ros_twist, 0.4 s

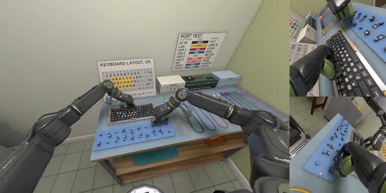R 423 -177 19, 1 -1 -100, 1 100 -1, 12, tips 18 28 107, 17 66 108, 6 44 74, -10 40 66, -21 39 59. L 572 -3 15, -1 0 -100, 2 100 0, 4, tips 18 -33 106, 19 -59 108, 7 -45 63, -10 -42 56, -22 -42 51. Base. Camera 107 -19 514, 75 -16 -64, -20 -98 0

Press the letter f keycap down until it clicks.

right_twist: {linear: {x: -0.001, y: 0.005, z: 0.000}, angular: {x: 0.00, y: 0.00, z: 0.00}}
right_gripper: {position: 0.011}
right_thumb: {thumb_x: 0.000, thumb_y: 0.000, thumb_z: 0.000}
right_index: {index_x: 0.000, index_y: 0.000, index_z: 0.000}
right_middle: {middle_x: 0.000, middle_y: 0.000, middle_z: 0.000}
right_ring: {ring_x: 0.000, ring_y: 0.000, ring_z: 0.000}
right_little: {little_x: 0.000, little_y: 0.000, little_z: 0.000}
left_twist: {linear: {x: -0.001, y: 0.003, z: 0.000}, angular: {x: 0.00, y: 0.00, z: 0.00}}
left_gripper: {position: 0.000}
left_thumb: {thumb_x: -0.003, thumb_y: 0.000, thumb_z: 0.001}
left_index: {index_x: 0.000, index_y: 0.000, index_z: 0.000}
left_middle: {middle_x: 0.000, middle_y: 0.000, middle_z: 0.000}
left_ring: {ring_x: 0.001, ring_y: -0.003, ring_z: -0.003}
left_little: {little_x: 0.000, little_y: 0.000, little_z: 0.000}
cmd_vel: {linear: {x: 0.000, y: 0.000}, angular: {z: 0.000}}
